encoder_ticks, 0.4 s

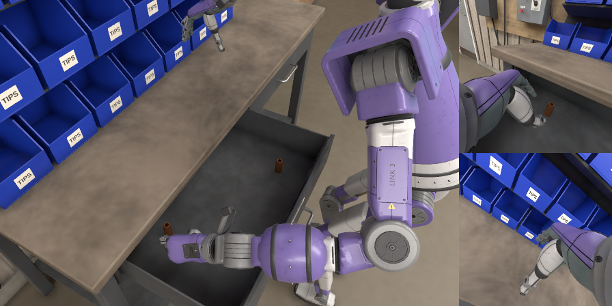R joints 127 10 -94 92 -113 83 -96, 536 76 390, 0 0 -100, 100 0 0, 96, tips 15 -12 123, 21 106 124, 4 106 125, -13 107 122. L joints -12 36 28 95 77 -24 18, 375 483 92, 54 -45 -71, -69 -72 -7, 30, tips 15 -15 125, 15 -78 126, 6 -43 74, -10 -40 66. Torso joints 461. Camera 38 825 890, 33 -60 -73, -88 -48 0
3493,2164,979,3092,768,2994,952,96,15,-12,123,21,106,124,4,106,125,-13,107,122,1906,2462,2371,3130,2927,1778,2255,30,15,-15,125,15,-78,126,6,-43,74,-10,-40,66,461

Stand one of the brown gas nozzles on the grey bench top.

3493,2164,980,3091,768,2994,952,96,15,-12,123,21,106,124,4,106,125,-13,107,122,1991,2478,2322,3061,2892,1763,2296,31,15,-15,125,15,-78,126,6,-43,74,-10,-40,66,461
